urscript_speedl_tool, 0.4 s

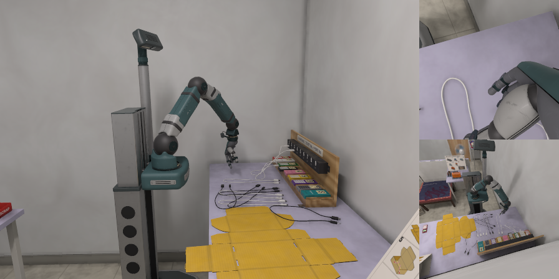R 130 486 1638, 27 80 -54, -34 60 72, 49, tips 15 3 125, 15 90 126, 6 44 75. Base. Camera 580, -1 20 98, 100 3 0

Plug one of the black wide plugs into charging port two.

speedl(in_tool([0.100, 0.002, 0.032, 0.10, -0.23, -1.15]), a=5)
rq_move(125)
set_thumb([0.000, 0.000, 0.000])
set_index([0.000, 0.000, 0.000])
set_middle([0.000, 0.000, 0.000])
set_base([0.000, 0.000, 0.000])
